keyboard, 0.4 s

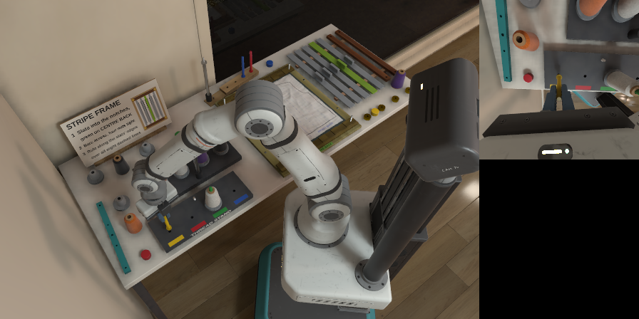R -264 1071 551, 0 100 1, 73 0 68, 9. Base. Camera 1998, -3 82 57, 100 4 0

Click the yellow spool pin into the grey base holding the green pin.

> f3 s1 x9
